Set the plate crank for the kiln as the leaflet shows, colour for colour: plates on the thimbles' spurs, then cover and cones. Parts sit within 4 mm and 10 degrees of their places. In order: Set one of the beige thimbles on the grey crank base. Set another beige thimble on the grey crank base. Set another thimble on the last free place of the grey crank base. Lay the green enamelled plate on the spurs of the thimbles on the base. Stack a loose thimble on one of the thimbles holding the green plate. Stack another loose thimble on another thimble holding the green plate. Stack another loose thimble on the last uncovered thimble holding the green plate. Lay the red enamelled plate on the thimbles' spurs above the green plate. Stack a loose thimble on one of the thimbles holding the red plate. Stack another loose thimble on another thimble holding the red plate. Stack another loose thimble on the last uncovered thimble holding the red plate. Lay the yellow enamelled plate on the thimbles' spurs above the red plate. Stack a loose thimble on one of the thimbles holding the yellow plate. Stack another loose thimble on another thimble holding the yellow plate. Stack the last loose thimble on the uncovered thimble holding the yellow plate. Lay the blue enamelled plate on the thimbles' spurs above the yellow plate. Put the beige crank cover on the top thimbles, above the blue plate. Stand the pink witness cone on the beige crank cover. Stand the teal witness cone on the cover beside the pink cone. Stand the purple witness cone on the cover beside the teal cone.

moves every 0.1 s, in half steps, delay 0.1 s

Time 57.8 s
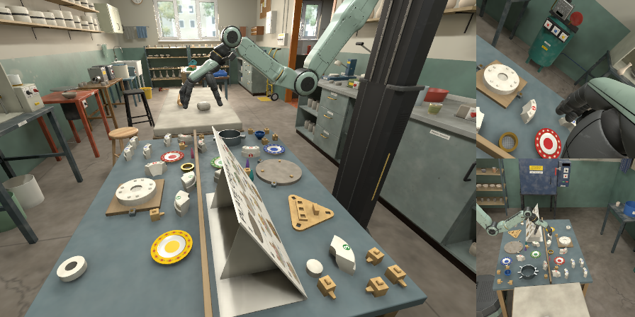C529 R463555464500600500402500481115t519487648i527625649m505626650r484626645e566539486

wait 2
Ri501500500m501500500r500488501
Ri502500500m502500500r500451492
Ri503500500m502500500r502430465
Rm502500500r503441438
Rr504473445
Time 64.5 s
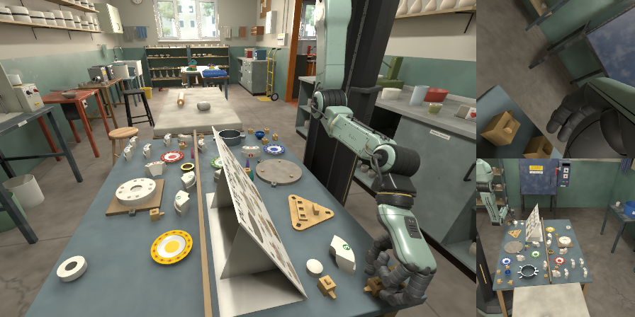C529 R576616320466594494520501402035t519529648i531584650m508583649r487548579e578550438

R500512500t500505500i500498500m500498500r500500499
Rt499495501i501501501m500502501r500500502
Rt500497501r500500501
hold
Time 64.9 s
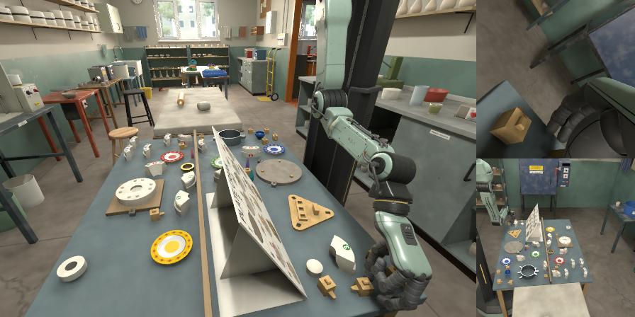C529 R576619320466594493520500402030t520533648i531582650m508582649r487548579e578549437

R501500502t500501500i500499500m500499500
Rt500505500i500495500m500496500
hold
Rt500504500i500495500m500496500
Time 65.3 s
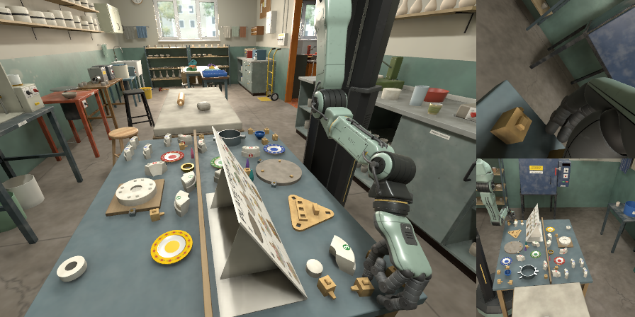C529 R576619320466594493520500402031t520531648i531581650m508582649r487548580e578550437

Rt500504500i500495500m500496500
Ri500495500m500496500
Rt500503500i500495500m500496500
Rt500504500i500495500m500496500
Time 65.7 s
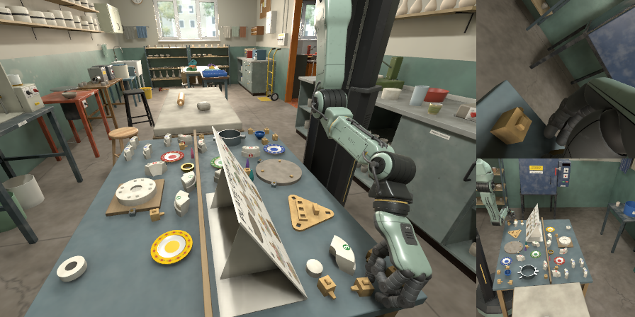C529 R576619320466594493520500402020t520536649i531575650m508576649r487548580e578550437

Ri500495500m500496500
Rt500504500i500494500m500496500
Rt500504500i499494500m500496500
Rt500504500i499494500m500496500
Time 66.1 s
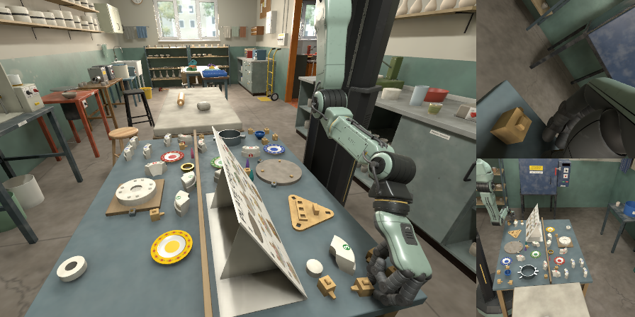C529 R576619320466594493520500402010t520540649i531569650m508572650r487548580e578550437

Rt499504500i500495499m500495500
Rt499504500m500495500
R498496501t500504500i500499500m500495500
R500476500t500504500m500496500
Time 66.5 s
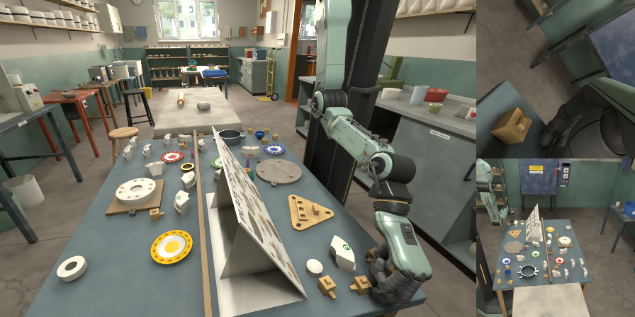C529 R576619320466594493520500402000t519545649i531562649m508566650r487548580e578550437

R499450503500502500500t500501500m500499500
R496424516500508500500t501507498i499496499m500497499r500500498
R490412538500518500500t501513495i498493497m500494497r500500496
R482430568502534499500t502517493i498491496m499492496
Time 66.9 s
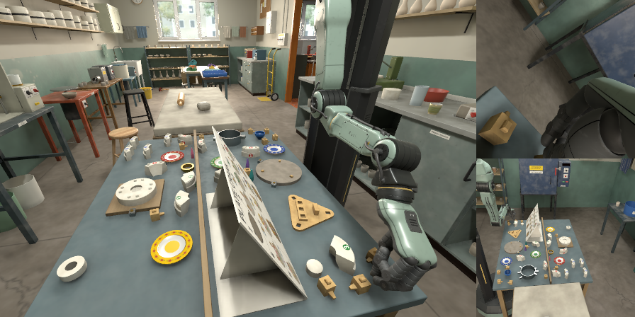C529 R575609322466594494517500402000t520549649i531562650m508563650r487548579e577550440

R475456596502548499500t501509497i499495498m499496498r500500496
R471478608503552501500t500501500i500499500m499500500r500500497
R471490612503548501500t501500500m500501500r500500497
R470494615503542501500t500501500r500501497
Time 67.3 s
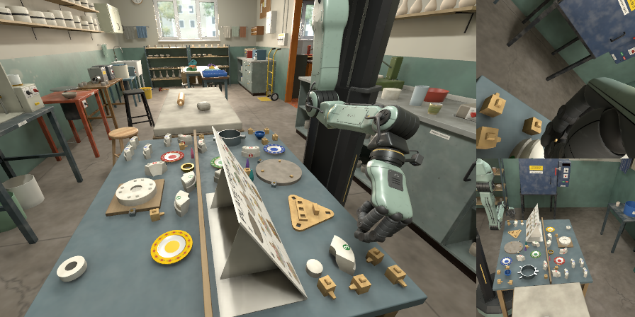C529 R571598342467594505486500401000t519550648i531561650m507561649r487548574e577553454

R469492616503538501500
R470492618503534501500m500499500r500501500
R471492617503528501500
R471492617501526502500
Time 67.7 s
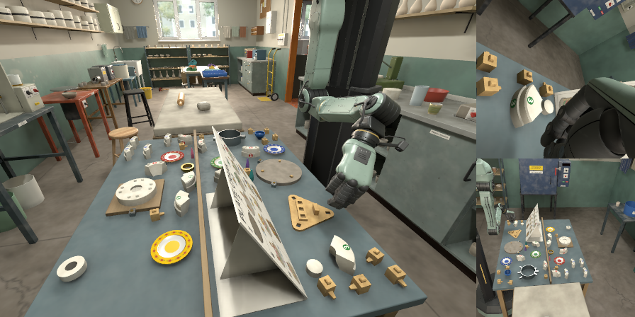C529 R565596368471595514458500409000t519550648i531561650m508563649r487549572e574553473

R470494618501524502500r500500501
R471502617503524501500
R471508617503526501500
R473518616503526501500
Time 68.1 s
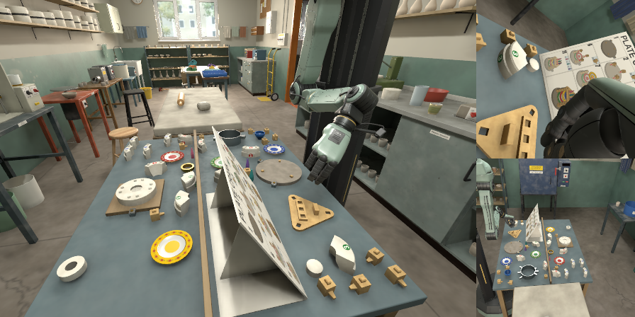C529 R559595394474595519442500418000t519549648i531561650m508562649r487550573e569550493

R477528614503526501500
R478542608501528502500
R481548597502526503500
R485544574503520501500
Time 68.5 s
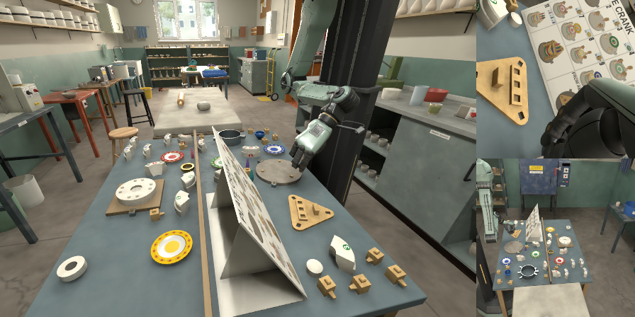C529 R554601419478595524427500432000t519549648i531561650m508562649r487550573e561542512

R492534546503514501500
R497518523501508502500
hold
hold
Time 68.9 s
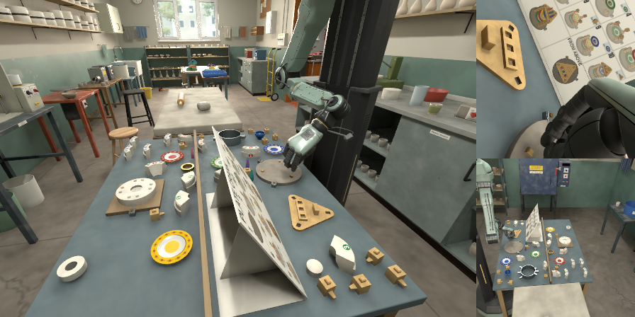C529 R552608431480594527420499441000t519549648i531561650m508562649r487550573e556538516

hold
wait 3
R500502500t501500500i500501500m500502500
Rt500490501i501511501m501511501r500499503
Rt500480501i501520501m501522501r500499506
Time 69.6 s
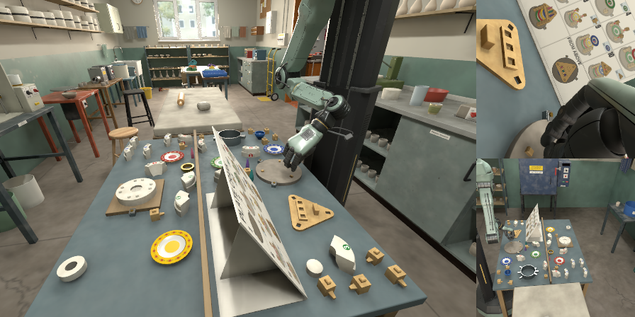C529 R552608431480594527419500441000t519549648i531562650m508562649r487550573e556538516

Rt500477500i500522500m500518500r500499506
Ri499515499m500515499
Ri499508499
Rm500504500
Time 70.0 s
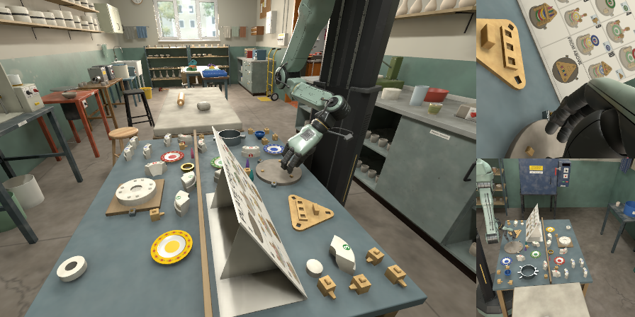C529 R552608431480594527419500441037t519527649i531584650m508584650r487548579e556538516

Ri500502500
R500496500
R500478500t500498500i500502500m500502500
R501458497i500502500
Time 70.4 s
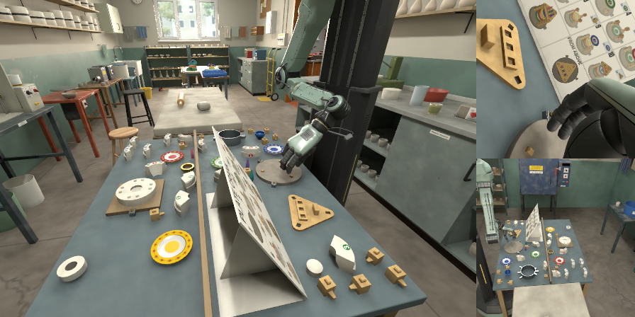C529 R552608431480594527419500441044t519525649i531588650m508588650r487548580e556538516

R504446479499498498500
R507446456496494498500
R510462427495492496500
R515484403494490494500
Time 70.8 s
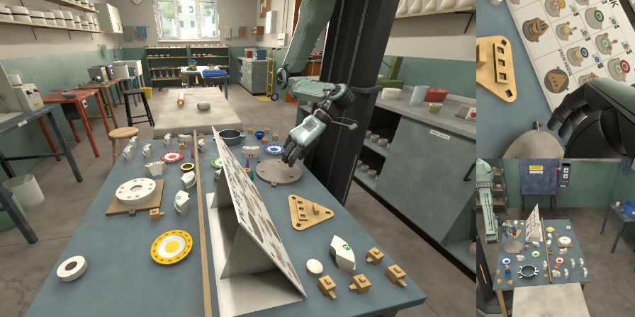C529 R553597426480595525421500439047t519523649i531589650m508590650r487548580e559539515

R517500390491488493500
R516510389491488493500
R517512390491488493500
R518510392491488493500
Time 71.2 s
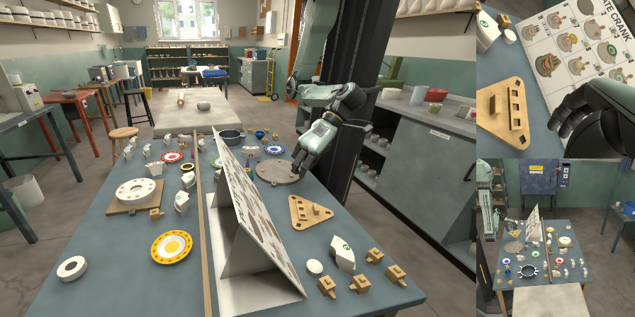C529 R556596403483597519426500433047t519523649i531589650m508590650r487548580e568548500

R518510392491488493500
R517512390490488492500
R517512390490488492500
R518512392492488491500
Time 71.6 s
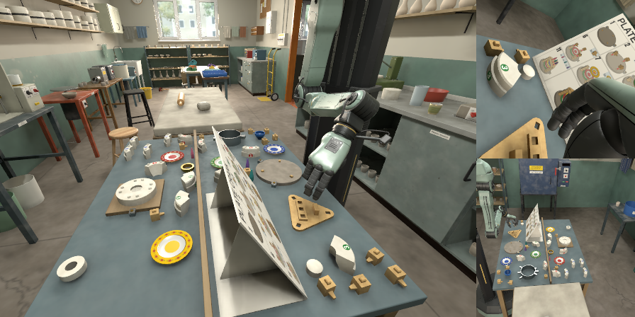C529 R559599378487598512432500426047t519523649i531589650m508590650r487548580e573552481

R518512392492488491500
R517512390490488492500
R517512390490488492500
R516512393492488491500
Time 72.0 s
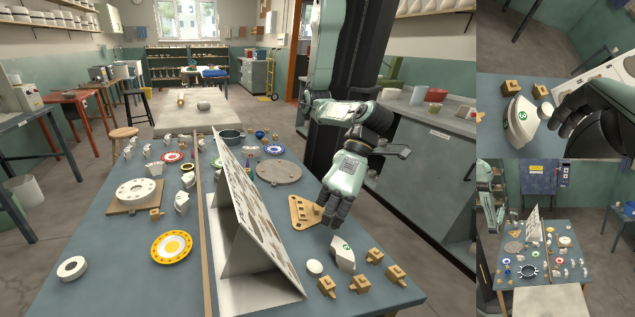C529 R563601353492599506440500420047t519523649i531589650m508590650r487548580e576553462

R517512395493488492500
R516510402493490492500
R514508425495492491500
R508506451495494496500
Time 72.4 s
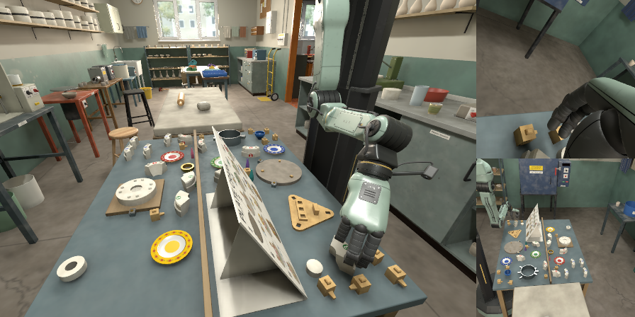C529 R566603330498600502447500415047t519523649i531589650m508590650r487548580e576551443

R505504476496498498500
hold
hold
hold
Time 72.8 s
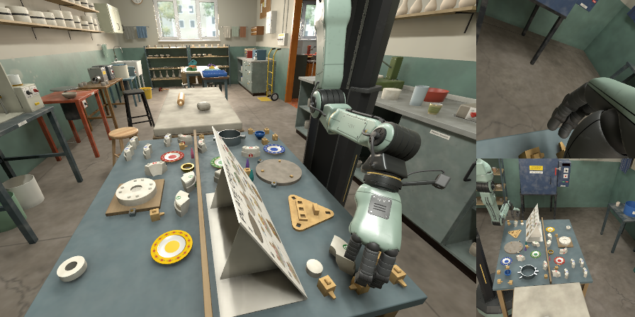C529 R567604323500600500449500414047t519523649i531589650m508590650r487548580e576549437

hold
R502520503t500502500i500498500m500499500
R503538505500498500500t500501500i500499500
R502550503t500505500i500498500m500498500r500500499
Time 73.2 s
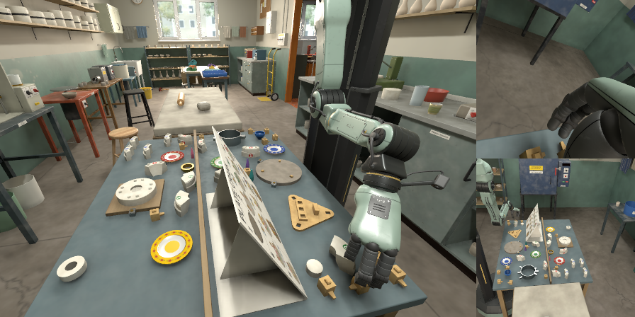C529 R567606323500600500449500414047t519523649i531589650m508590650r487548580e576549437

R501552502t500501500m500499500r500500501
R500542500r500500501
R500528500t500506499i500496499m500496499r500500499
R500514500t500501500i500499500m500499500r500500499
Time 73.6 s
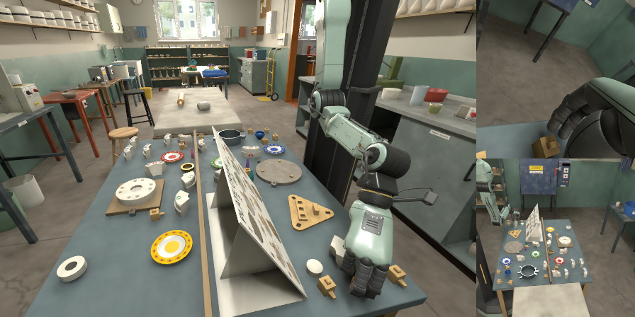C529 R568616323500600500449500414043t519526649i531587650m508588650r487548580e576549437

Rt500502500i500499500
Rt500498501m500500501r500500501
hold
Rt500501500i500499500
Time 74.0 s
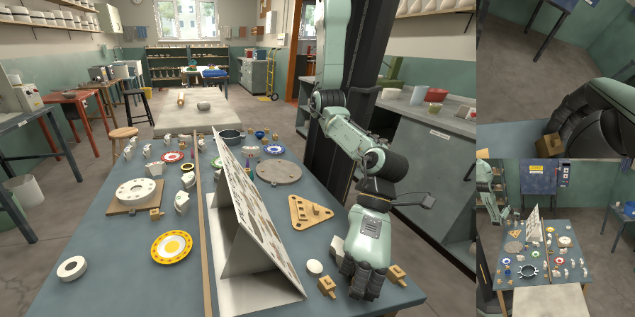C529 R568618323500600500449500414039t519527649i531586650m508586650r487548580e576549437

Rt500505500i500496500m500496500
Rt500506500i500496500m500495500
Rt500505500i500496500m500495500
Rt500505500i500496500m500495500
Rt500505500i500496500m500494500
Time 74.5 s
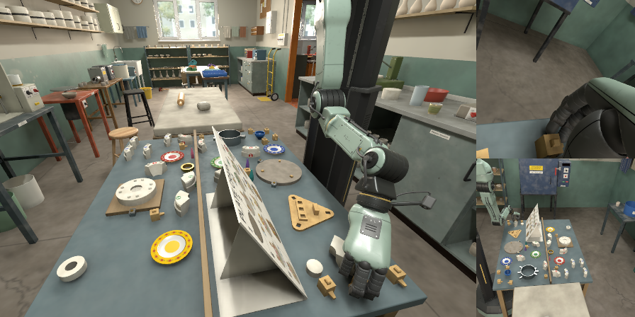C529 R568618323500600500449500414030t519533649i531581650m508582650r487548580e576549437

Ri500496500m500494500
Rt500502500i500496500m500494500
Rt500504499i500499500m500499499
Rt501511497i499497499m500497498r500500497
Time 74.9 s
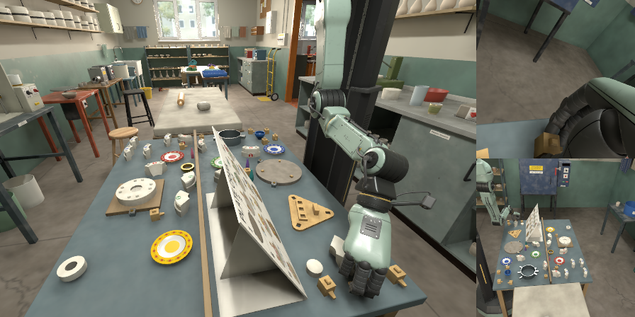C529 R568618323500600500449500414022t520536649i531577650m508575650r487548580e576549437

Rt501518495i499494498m500495497r500500496
Rt501517494i499492497m500494497
R500496500t501516495i499490497m499493498r500500496
R500478500t501513496m499495498
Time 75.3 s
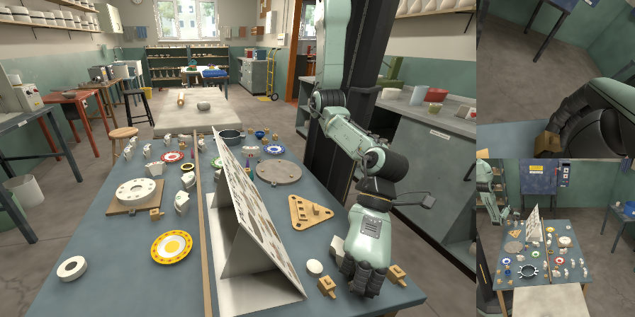C529 R568618323500600500449500414017t520540648i531578650m508574649r487548576e576549437

R499452503500502500500t500509498i499491498m500496499r500500497
R497426518500506500500r500501497
R495412538500512500500t501511497m500496499r500501497
R490424569501524502500t501514496r500501497
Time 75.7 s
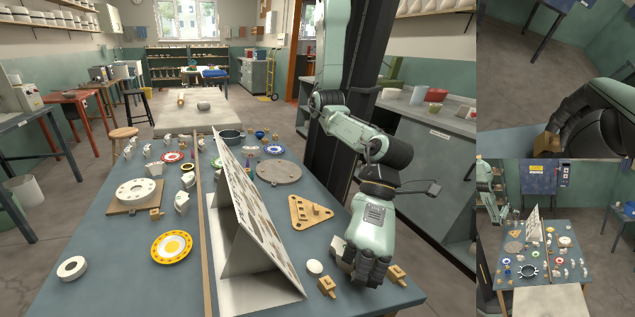C529 R567608325500600500448500415018t520539648i531578650m508574649r487549572e576550440

R485448597503534501500t501516495i498490497m499495498r500501497
R484470611503538501500t501516495
R484484614503540501500t501516495i499489497m500494498r500501498
R483490617503540501500r500502499
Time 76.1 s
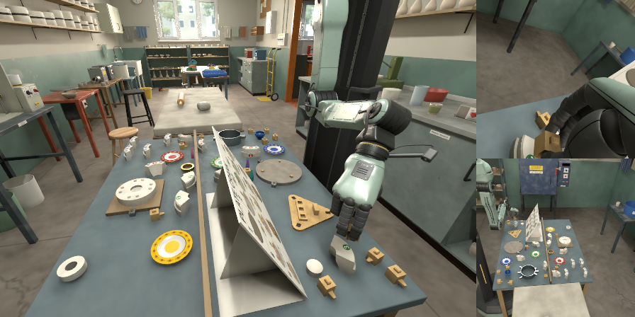C529 R565595344500600499430499429017t520539648i530578650m508574649r487550569e576553454

R481492618503538501500
R480490616503538501500
R483488617502536499500
R483488617502534499500
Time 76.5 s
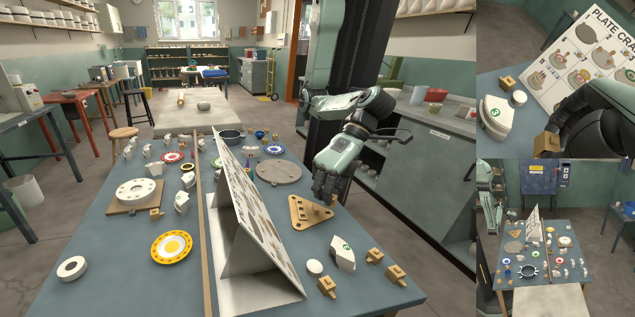C529 R561593370500600500412499453017t520539648i531578650m508574650r487552568e574553472

R481492618502536499500
R481500618500536500500
R482512615503534501500
R481526613503534501500
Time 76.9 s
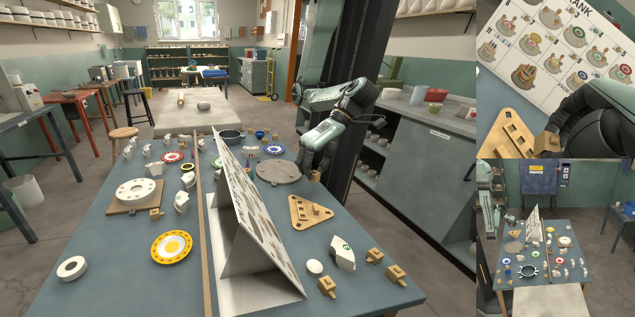C529 R558591396500600498403500478017t520539648i531578650m508574650r487552568e570550491

R482538611503534501500
R483548605503532501500
R484552595502530499500
R488546570502522499500
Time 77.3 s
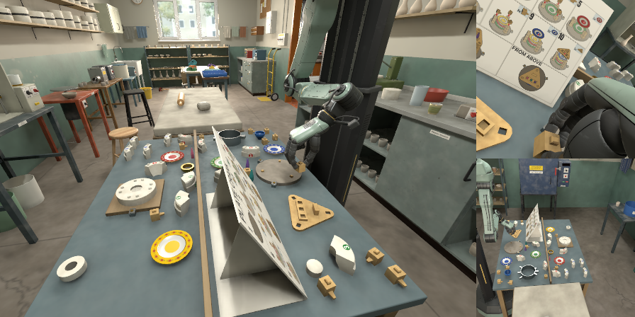C529 R554599421500600499400500503017t520539648i531578650m508574650r487552568e565544508

R491534545503514501500
R497518523503508501500
hold
hold
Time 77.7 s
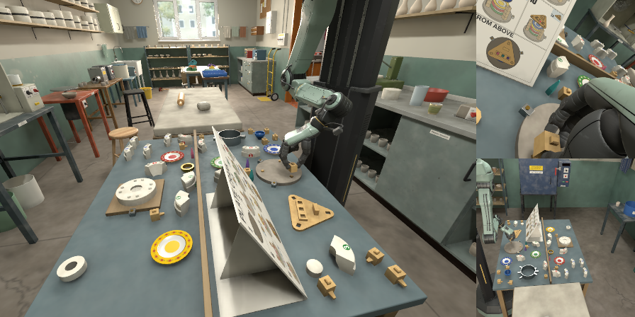C529 R553606432500600500401500515017t520539648i531578650m508574650r487552568e563540515

hold
hold
hold
hold
R500500500501490502500
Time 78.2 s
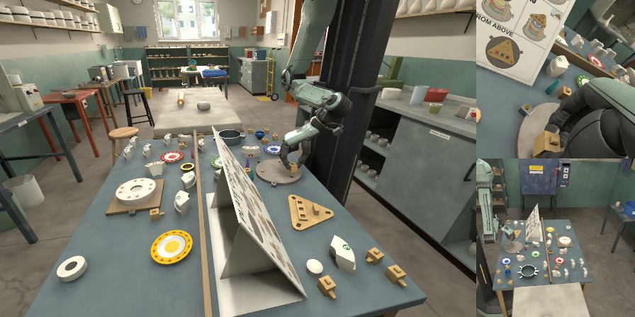C529 R553606432500600500401500516017t520539648i531578650m508574650r487552568e563540514

R501500502503476505500
R502502503504466507500t502516495i498488496
R502504503505460509500
R502506503505462509500
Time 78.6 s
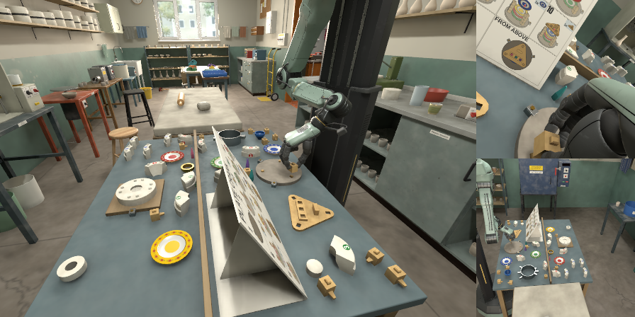C529 R553607432495600502400496496017t520539648i531577650m508574649r487552568e558539516

R502512503504466507500
R503524501501478506500
R501532502499490503500
R500530500500496500500
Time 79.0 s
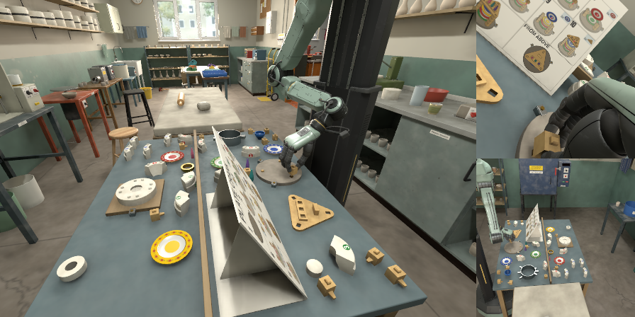C529 R553611433489599503404490474017t520539648i531577650m508574649r487552568e548536517

R500524500
hold
R502504499
hold
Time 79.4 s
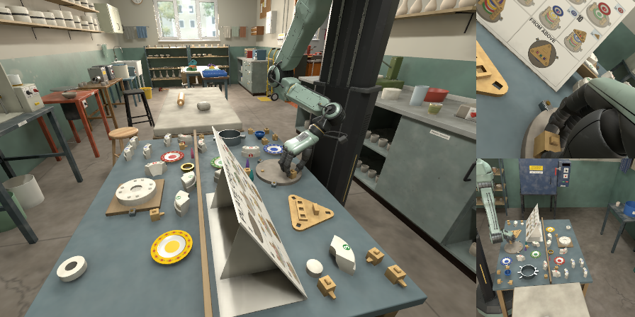C529 R553615433489599503404491473017t520539648i531577650m508574649r487552568e548536516

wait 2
Rt501508498i499494498m500497499
Rt500499500i500499500m500499500
Ri500501500m500501500
Rt500499500
Ri500501500m500502500
Rt500499500m500502500
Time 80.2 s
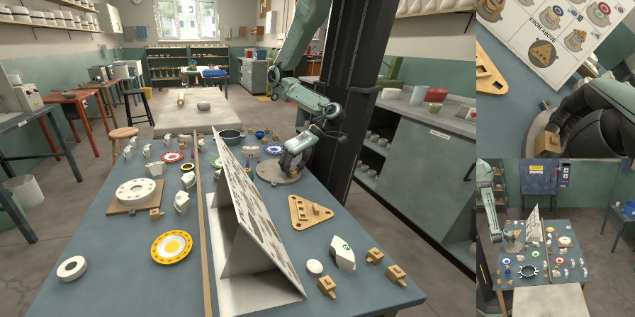C529 R553615433489599503404491473020t519538648i531580650m508575649r487552568e548536516

Rt500494500i500504500m500506500r500500501
R500496500t500490500i499509499m500512500r500498505
R500476500t500488500i499511499m500516500r500499506
R499456498t500490500i500508500m500510500r500499506
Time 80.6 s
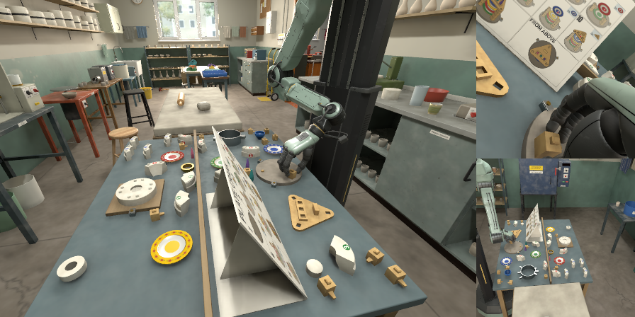C529 R553614433490599503404491473035t519530648i531586650m508584649r487551571e548536516

R498442489i500503500m500503500r500499506
R496434474501502502500i500499500r500498505
R492428451501504502500i500498500r500498504
R490428432503504501500
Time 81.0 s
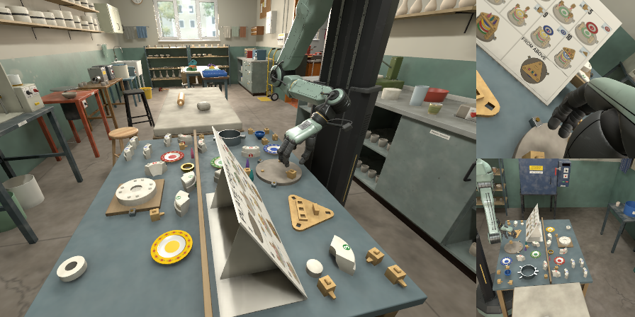C529 R552600429489599504404491474048t519523648i531591649m508590649r487549578e551536518

R488430417504504502500
R486430409502506503500
R474430409501502502500
R459432415501498502500
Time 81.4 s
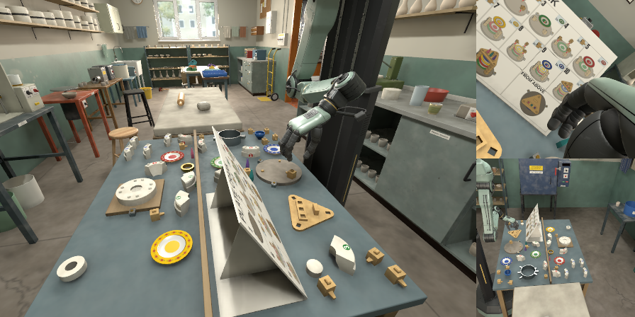C529 R549584410489599506403491477048t519523648i531589650m508590649r487548579e567546504

R445436430501492502500
R436442447500486500500
R429448458497484499500
R425454468497482499500
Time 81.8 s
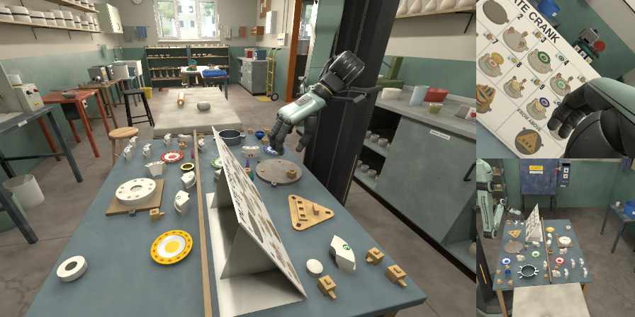C529 R536570396489599506405492470048t519523648i531589650m508590649r487548579e576552485

R425456475497482499500
R426460481497480499500
R425464484499480498500
R423468487498480497500
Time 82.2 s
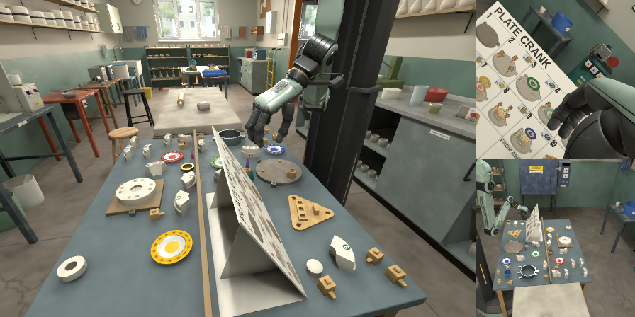C529 R519561391491600504410493456048t519523648i531589650m508590649r487548579e578553473

R422468490498480497500
R422468493499480498500
R415470494499478498500
R408474494498476497500
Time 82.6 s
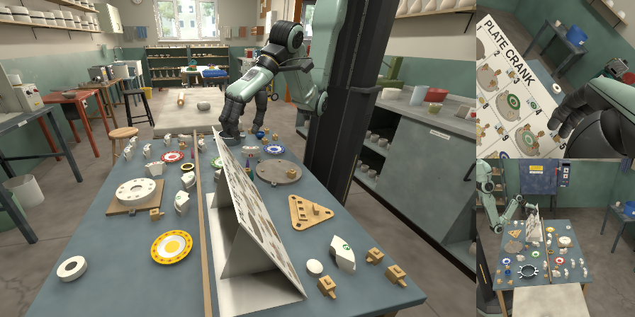C529 R501554389494600502418496443048t519523648i531589650m508590649r487548579e571553460

R401480493500474496500
R391492492500472496500
R387510490500472496500
R389530489501474497500
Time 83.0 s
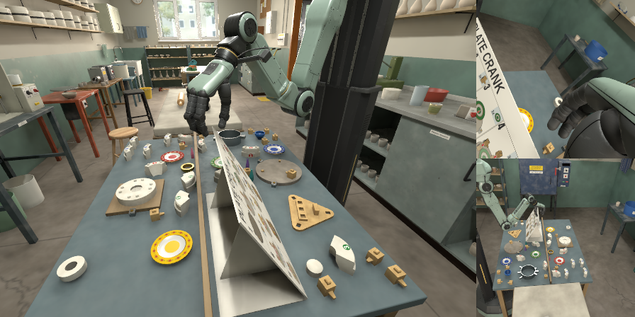C529 R478551387498600501432499427048t519523648i531589650m508590649r487548579e553550450

R395548488499478498500
R407566488499480498500
R417578486500482500500
R427588487498486501500
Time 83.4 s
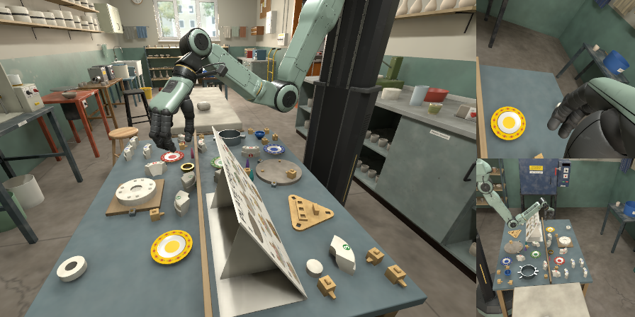C529 R455562385501600501446501416048t519523648i531589650m508590649r487548579e537544447

R436594487498490501500
R448594487499492503500
R453592488499492503500
R462592490499494503500
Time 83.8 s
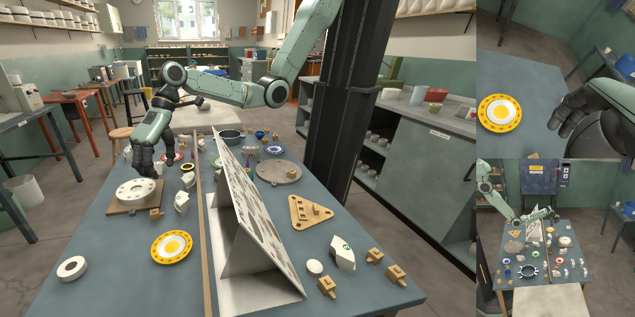C529 R441582383501600501454501411048t519523648i531589650m508590649r487548579e529540445

R468588489499496503500
R473582490499496503500
R481566491
R490550494
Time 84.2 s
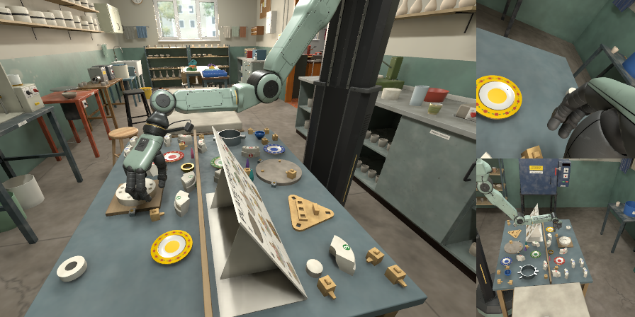C529 R433600381501600500458501409048t519523648i531589650m508590649r487548579e521535443

R498526497
hold
hold
R502502499500498500500
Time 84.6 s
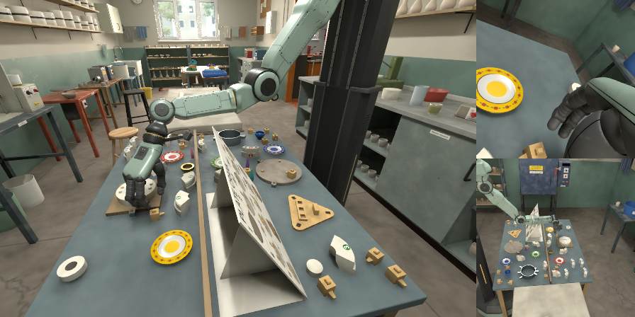C529 R432605381500600500457500410048t519523648i531589650m508590649r487548579e519533443

hold
hold
hold
R499518494
